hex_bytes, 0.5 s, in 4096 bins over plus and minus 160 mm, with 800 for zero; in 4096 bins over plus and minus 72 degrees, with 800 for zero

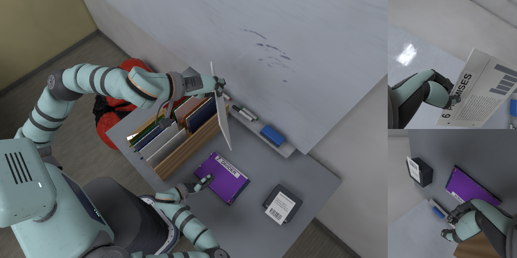R -4 932 251, 79 -32 53, 28 95 16, 22, tips 13 22 105, 18 56 105, 3 57 105. L 19 502 355, 39 86 33, -89 44 -12, 0, tips 13 -33 104, 19 -44 105, 3 -46 105. Base. Camera 1872, -7 89 45, 100 8 0

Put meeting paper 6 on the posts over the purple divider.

76D495B63B488DE726BAA800800800800800800800800800800800800800800800FFF800800800800800800800800800800800800
